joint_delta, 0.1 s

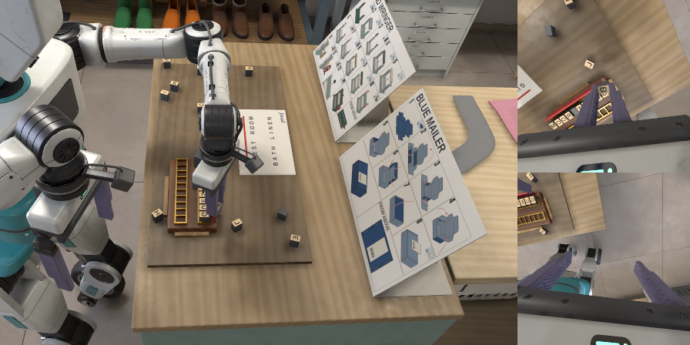R joints 142 49 -102 111 -48 104 -117, 329 -212 1177, 0 0 -100, 0 -100 0, 128. L joints 96 20 -84 90 95 -97 63, 467 56 998, 1 -1 -100, -12 -99 1, 21. Torso joints 357. Base. Camera 639 -565 1893, -9 64 -76, 96 25 10

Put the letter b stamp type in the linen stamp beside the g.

L491512517560503491339497 B500500500
